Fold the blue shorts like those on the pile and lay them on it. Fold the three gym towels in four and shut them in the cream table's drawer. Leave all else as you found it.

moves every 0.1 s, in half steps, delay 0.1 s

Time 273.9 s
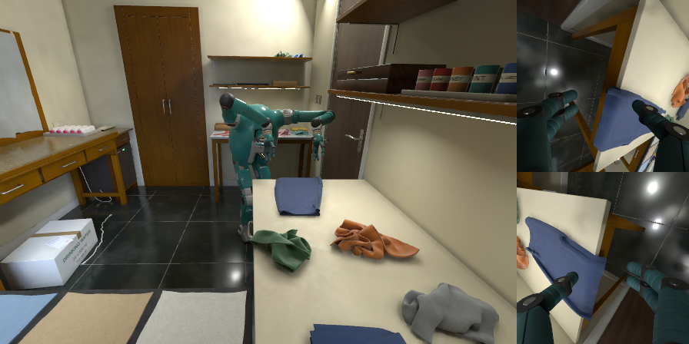C521 R526609602513582444472558577069t500456645i512542647m488543647e461525602 L603609613502582442517443420075t500549645i512457646m488456646e642558710

R520538501473502491500 L480534486470506497500t500498500i500500501m500500501
R517540493474502490500 L480538481471506495500t500497500i500501500m500501500
R518540491474502490500e567546504 L483538480470506494500t500501500i500495500m500495500
R520540492473502491500 L483538480470504494500
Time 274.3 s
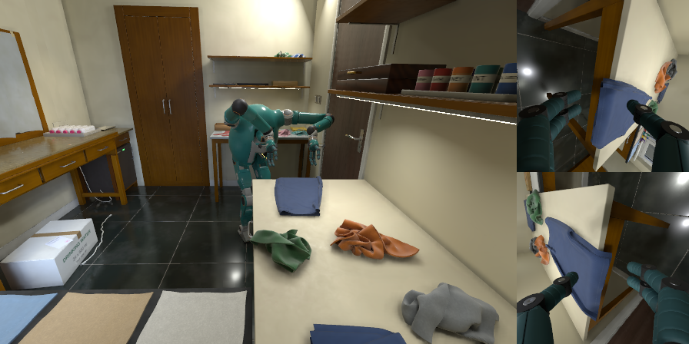C521 R531616603517567428478574564069t500456645i512542647m488543647e478534602 L598616610501567426511426434066t500544645i512460647m488460647e643566713

R519540494473502491500 L485538481470504494500i500497500m500497500
R519540494474502490500 L484536479470506494500
R520540492474502490500 L484538479470506494500
R520540492473502491500 L483538480470504494500
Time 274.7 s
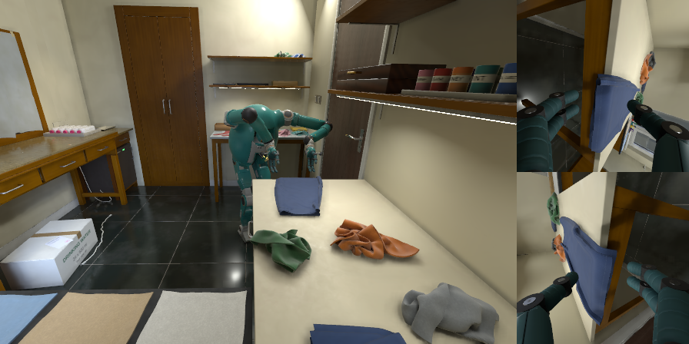C521 R535625601520550416485586548069t500456645i512542647m488543647e492546604 L594624606500549413506413451069t500544646i512458647m488458647e641581714

R517542493473502491500 L485538481470504494500
R517542493474502490500 L483536480470504494500
R517538493478500491500e536556526 L485536481471504495500
R511522496487500496500 L490524488
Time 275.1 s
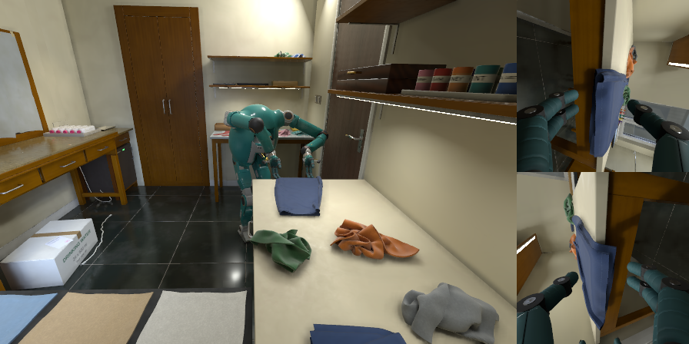C521 R539633599521531407493595530069t500456645i512542647m488543647e502562608 L591632601499528404501404472069t500544646i512457647m488457647e635600717

R504506500 L496508498494502499500
hold
R500500500500500500500
R502500496 L500500496
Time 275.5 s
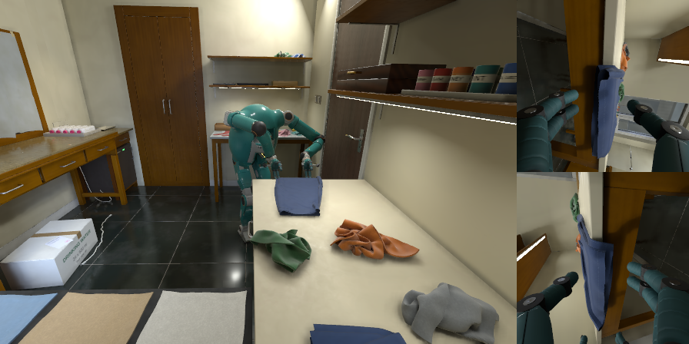C521 R541636599522524405495597524069t500456645i512542647m488543647e505566610 L590635600498521402500402479069t500544646i512457647m488457647e631607719

R504504482 L498506481
R510508467 L495512469
R510510461 L492516461
R510510461 L495514460
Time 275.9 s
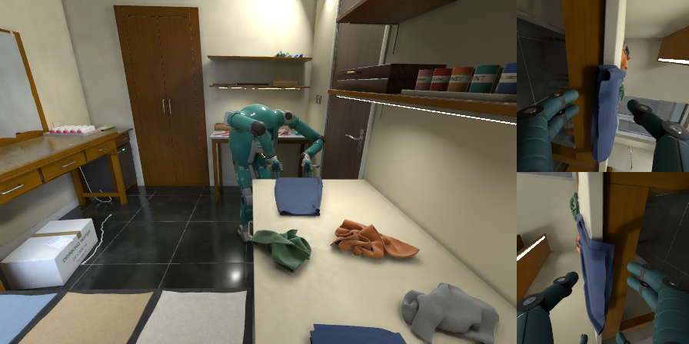C521 R542637595521524405495597524069t500456645i512542647m488543647e504565610 L589636596498521402500402479069t500544646i512457647m488457647e630608715

R509508462 L497510461
R507502463 L498504463
R505500462 L498500463
R506500465 L500498464
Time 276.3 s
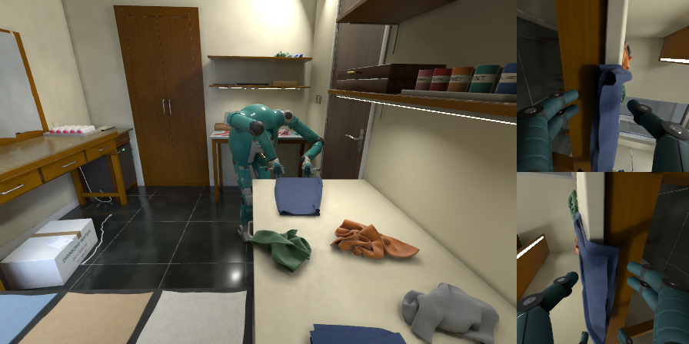C521 R543638588521524405495597524069t500456645i512542647m488543647e502565608 L588638588498521402500402479069t500544646i512457647m488457647e627611708

R506500465e496490498 L500500464
R505500467 L501500467
R503500479 L499500479
hold
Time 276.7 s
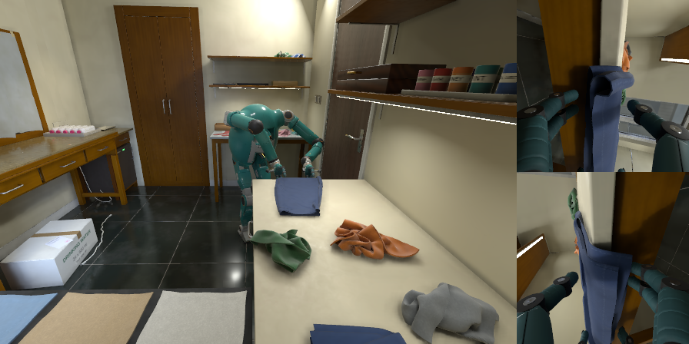C521 R545638579522524405495597523069t500456645i512542647m488543647e500562607 L588638580498520402500402480069t500544646i512457647m488457647e624610702

hold
hold
R499500506t500509500i500492500m500492500 L502498505t500492500i500508500m500508500
R499498511t500512500i500488500m500488500 L501498512t500488500i500512500m500512500
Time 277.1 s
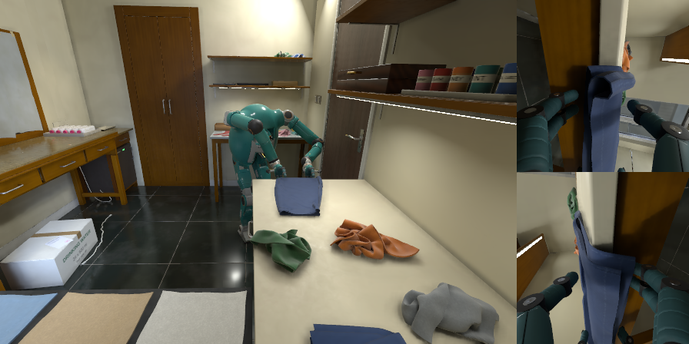C521 R545638578522524405494597524069t500456645i512542647m488543647e500562607 L588638579498521402500402479069t500544646i512457647m488457647e624611701

R500496513t500512500i500488500m500488500 L500496513t500488500i500512500m500512500
R501496512t500512500i500488500m500488500 L499496511t500488500i500512500m500512500
R500494509t500503499i500497499m500497499 L501496507t500497499i500503499m500503499
R499494506t500513497i500490498m500490498 L499494506t500487497i500510498m500510498
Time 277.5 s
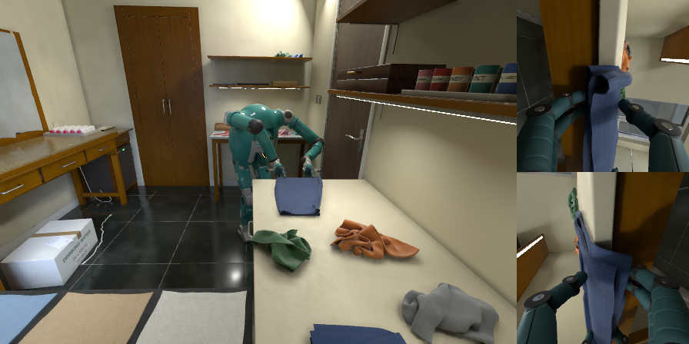C521 R545637581522524405494597524041t500471646i512529647m488529647e500562607 L588637581498521402500402479041t500529646i512471647m488471647e625610703

R500492504t500502500i500498500m500497500 L499492506t500495500i500505500m500505500
R500492504t500511497i500491498m500490498 L500494504t500490498i500508499m500508499
R500492504t500520493i500484495m500483495 L500494504t500481494i500516496m500516496
R500494504t500525490i500480493m500480493 L500492504t500477491i500519494m500519494
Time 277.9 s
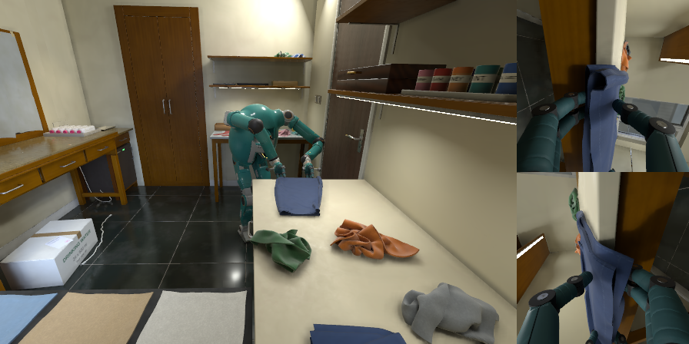C521 R545636582522524405494597524025t500480643i512522645m488521646e500561607 L588636583498521402500402479025t500520644i512479646m488479646e626609704

R499494502t500515494i500486496m500487496 L501492503t500486495i500512497m500512497
R500494500t500503500i500495500m500496500 L500494500t500498500i500504500m500504500
R500496500t500499502i500499502m500500502 L500496500t500501502i500500501m500500501
R500496500t500497503i500501502m500502502 L500496500t500503503i500499502m500499502
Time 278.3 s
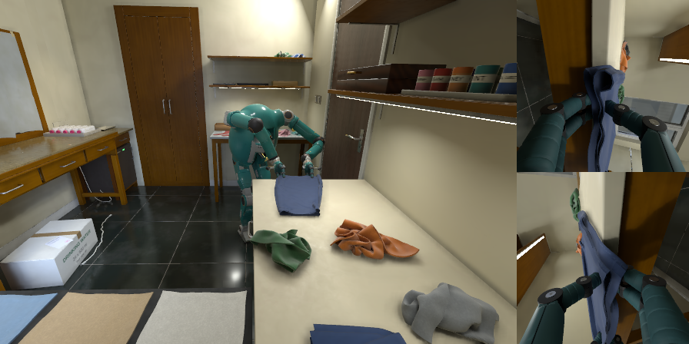C521 R545634582522524405495597524002t500491640i512510643m488510643e500560607 L588634583498521402500402479003t500509641i512489644m488489644e627608704

Rt500497503i500502502m500502502 Lt500503502i500498501
Rt500497502 Lt500503502i500498501m500499501
Rt500498502i500502501m500502501 Li500499501
Rt500498501m500501501 Lt500502502i500499501m500499501
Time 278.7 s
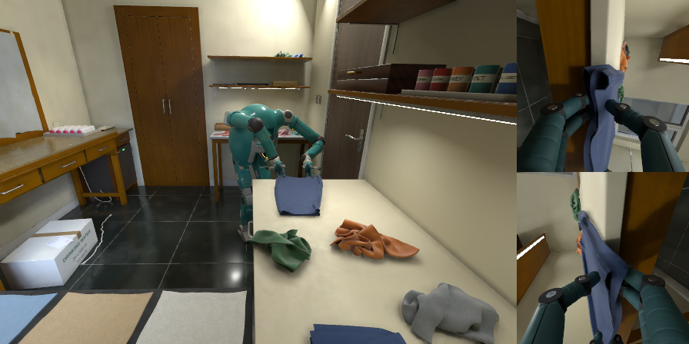C521 R545634582522524405494597524007t500488643i512512645m488512645e500560607 L588634583498521402500402479007t500512643i512487645m488487645e627608704

Rt500498501m500501501 Lt500502501i500499501
Ri500501501m500501501
Ri500501501
Rt500499501
Rt500501500i500499500m500499500 Lt500498500i500502500m500502500
R501498498t500510496i500492497m500492497 L499498497t500489496i500509497m500508497
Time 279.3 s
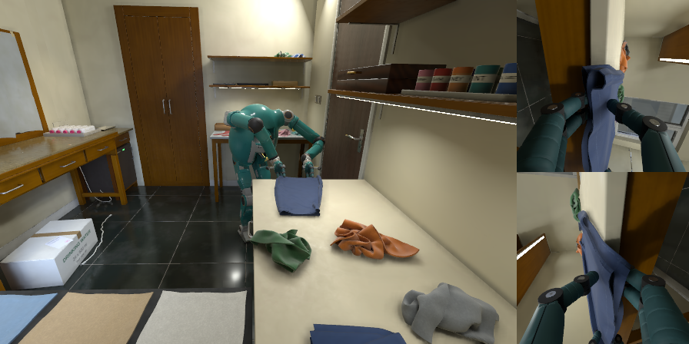C521 R545634582522524405494597524012t500485645i512514646m488514646e500560607 L588634583498521402500402479011t500514645i512486646m488486646e627608704

R500496496t500520490i500484493m500484493 L500496496t500480490i500516493m500516493
R500494496t500525486i500480490m500479490 L501494494t500475486i500521490m500521490
R500494496t500519489i500484493m500485493 L501496494
R500496496
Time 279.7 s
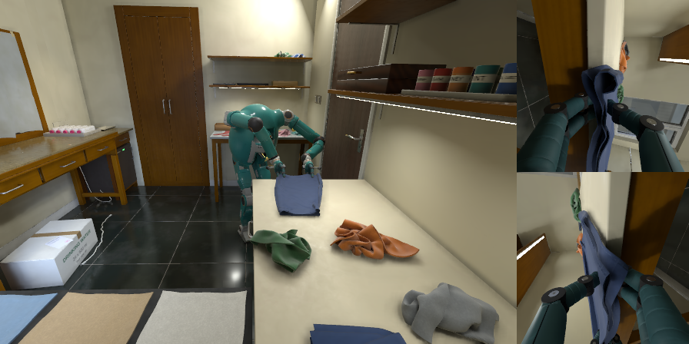C521 R545633582522524405495597524000t500492642i512509644m488508644e500559607 L588633582498521402500402479000t500509643i512491644m488491645e627607703

Rt500521488i500482492m500484492
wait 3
Rm500483492
hold
hold
R500496509502500501500 L500498513505500498500
R498492521506502501500 L500494527510498498500
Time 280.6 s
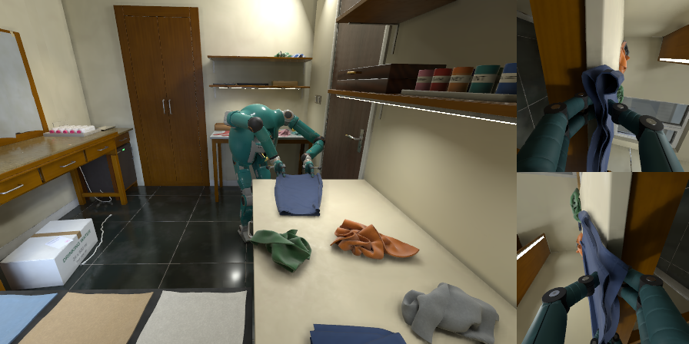C521 R545633582522525406494597524000t500492642i512510644m488508644e500559607 L588633582498521402500402479000t500508643i512491644m488491645e627607703

R499492530510502503500t500519489i500484493m500485493 L500492531511498501500
R499494533510502503500t500514494i500489496m500489496 L500494531511500501500
R499494533508502502500t500508497i500493498m500493498e510492507 L501492530510500498500
R499494533508502502500t500507497i500494498m500494498 L501492530510500498500
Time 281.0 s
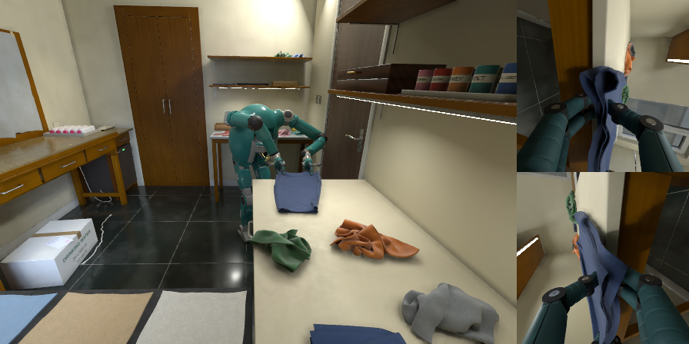C521 R545631588520531407493595531000t500492643i512509645m488509645e500557607 L588631589499529404499404471000t500508643i512491645m488491645e631601705

R500492531508502502500t500508496i500493497m500493497 L500494531511498501500
R500492531508502502500 L500494531511498501500
R500494531510502503500 L500492531511500501500
R500494531510502503500 L500492531511500501500
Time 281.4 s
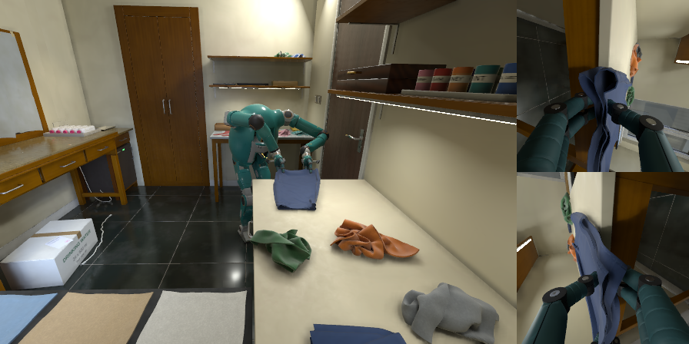C521 R545630595518538409493593537000t500492643i512509645m488509645e501555608 L588630596499536407500407464000t500508643i512491645m488491645e635596707

R500492531508502502500 L499494530512500499500
R500494531508502502500 L499494530512500499500
R499494530510504503500 L501492530511498501500
R499492530511502501500 L500494531511498501500
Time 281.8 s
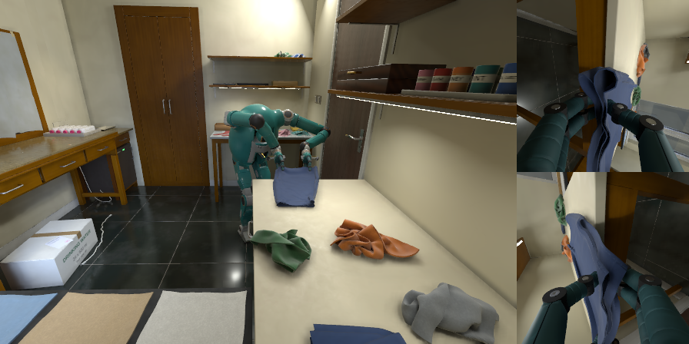C521 R545629602516544412492590543000t500492643i512509645m488509645e502554608 L588629603499544410500410456000t500508643i512491645m488491645e638590709

R499492533511502501500e506492505 L499494530512500499500t500478487
R499494533513502502500e506488505 L500492531513500500500
R499494533516502503500e498488499 L500492531515500501500
R500492531516504503500 L499492533516498499500
